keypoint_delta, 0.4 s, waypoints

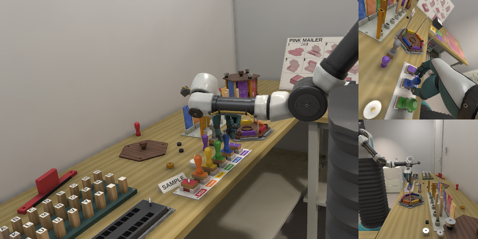R 110 461 1154, -1 100 -1, 70 1 71, 34, tips 14 23 124, 24 71 126, 6 72 126, -10 40 60, -22 39 54. Base. Camera 546, -3 32 95, 99 10 0

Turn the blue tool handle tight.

R501501501544499489456499511t500500500i500500500m500499500r500500505l500500504 B500500500
